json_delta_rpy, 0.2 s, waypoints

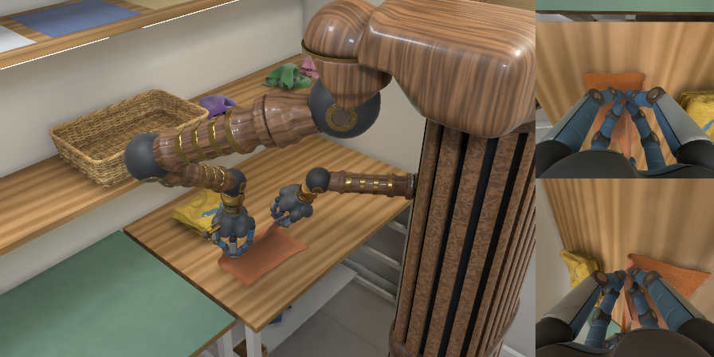R 576 -108 85, 59 0 -81, -57 71 -42, 1, tips 0 -7 179, 11 5 180, 1 14 182, -12 -2 181. L 571 120 81, 9 -1 -100, 71 70 5, 7, tips 0 13 178, 13 -2 179, -1 -13 180, -14 1 177. Base. Camera -407 936 1196, 59 -59 -55, -72 -69 -3

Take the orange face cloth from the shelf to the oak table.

{"right": {"position": {"x": -23.0, "y": -1.6, "z": -6.7}, "rotation": {"roll": -0.1, "pitch": -4.9, "yaw": 0.0}, "grip": 0.00, "thumb": {"thumb_x": 0.0, "thumb_y": 32.0, "thumb_z": -24.6}, "index": {"index_x": -48.4, "index_y": -5.0, "index_z": -40.7}, "middle": {"middle_x": -1.4, "middle_y": -49.5, "middle_z": -42.5}, "ring": {"ring_x": 47.6, "ring_y": 2.6, "ring_z": -41.5}}, "left": {"position": {"x": -19.3, "y": 5.7, "z": -7.6}, "rotation": {"roll": 0.7, "pitch": -1.4, "yaw": 0.5}, "grip": 0.00, "thumb": {"thumb_x": 0.0, "thumb_y": -30.1, "thumb_z": -21.7}, "index": {"index_x": -43.5, "index_y": 2.2, "index_z": -36.8}, "middle": {"middle_x": 1.4, "middle_y": 44.8, "middle_z": -38.2}, "ring": {"ring_x": 39.1, "ring_y": -0.4, "ring_z": -32.7}}}
